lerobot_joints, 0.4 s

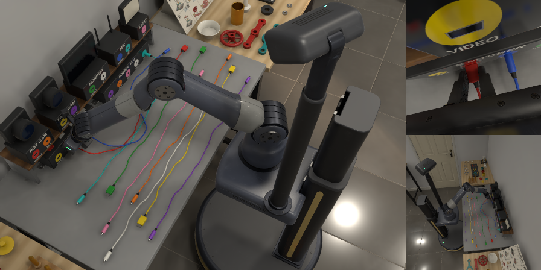R joints -28 61 63 -25 32 46, 670 269 40, 49 1 -87, 1 -100 -1, 20. Torso joints 488. Base. Camera -123 783 1320, 26 -50 -83, -88 -47 0
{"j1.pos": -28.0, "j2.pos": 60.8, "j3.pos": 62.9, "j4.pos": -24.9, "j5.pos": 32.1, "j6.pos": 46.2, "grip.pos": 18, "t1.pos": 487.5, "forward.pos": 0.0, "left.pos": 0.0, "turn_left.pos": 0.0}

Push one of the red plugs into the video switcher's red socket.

{"j1.pos": -28.2, "j2.pos": 60.7, "j3.pos": 63.3, "j4.pos": -25.7, "j5.pos": 31.7, "j6.pos": 47.1, "grip.pos": 32, "t1.pos": 487.6, "forward.pos": 0.3, "left.pos": 0.0, "turn_left.pos": 0.0}
